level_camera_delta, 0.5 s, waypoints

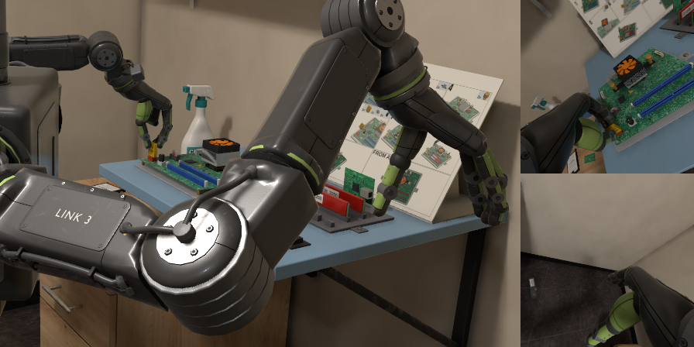R 207 258 789, 0 100 0, 99 0 13, 96, tips 15 -12 123, 21 106 124, 4 106 125, -13 107 122, -28 104 102. L -197 415 1580, 2 100 3, -80 3 -61, 7, tips 15 -35 125, 24 -57 126, 7 -57 125, -10 -43 56, -22 -42 51. Base. Camera 1253, 2 28 96, 100 -7 0

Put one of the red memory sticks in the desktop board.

R500500500 L542457478501500499521t500510500i500488500m500489500r500502506l500501506 B500500500
